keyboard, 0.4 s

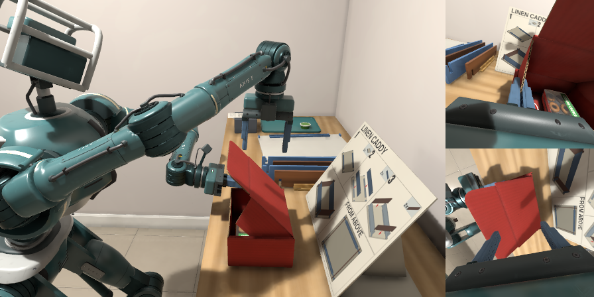R 95 315 737, -5 100 0, 99 5 -11, 84. L 64 479 842, 99 16 -5, -5 -1 -100, 2. Base. Camera 587, -1 40 92, 100 2 0

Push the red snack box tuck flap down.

R> a3 f3 w17 q2 j1 L> x2
